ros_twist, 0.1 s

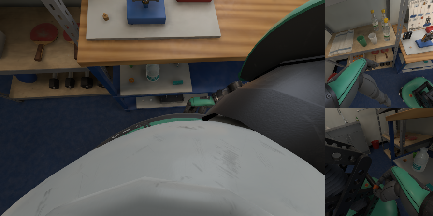R 115 -203 671, -45 59 -67, 82 57 -5, 2, tips 16 35 124, 16 59 125, 7 45 64, -10 42 57, -22 41 52. L 401 346 1208, -31 -29 -91, -95 13 29, 96, tips 15 12 123, 21 -106 124, 4 -106 125, -13 -107 122, -28 -104 102. Base. Head -28 69. Camera 106 -26 1245, 18 -17 -97, -47 -88 7

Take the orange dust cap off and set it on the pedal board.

right_twist: {linear: {x: 0.033, y: -0.058, z: 0.206}, angular: {x: 0.18, y: -0.11, z: -0.01}}
right_gripper: {position: 0.000}
right_thumb: {thumb_x: 0.000, thumb_y: 0.000, thumb_z: 0.000}
right_index: {index_x: 0.000, index_y: 0.000, index_z: 0.000}
right_middle: {middle_x: 0.000, middle_y: 0.000, middle_z: 0.000}
right_ring: {ring_x: 0.000, ring_y: 0.000, ring_z: 0.000}
right_little: {little_x: 0.000, little_y: 0.000, little_z: 0.000}
left_twist: {linear: {x: 0.000, y: 0.000, z: 0.000}, angular: {x: 0.00, y: 0.00, z: 0.00}}
left_gripper: {position: 0.096}
left_thumb: {thumb_x: 0.000, thumb_y: 0.000, thumb_z: 0.000}
left_index: {index_x: 0.000, index_y: 0.000, index_z: 0.000}
left_middle: {middle_x: 0.000, middle_y: 0.000, middle_z: 0.000}
left_ring: {ring_x: 0.000, ring_y: 0.000, ring_z: 0.000}
left_little: {little_x: 0.000, little_y: 0.000, little_z: 0.000}
cmd_vel: {linear: {x: 0.000, y: 0.000}, angular: {z: 0.00}}
head: {pan: 0.00, tilt: 0.00}
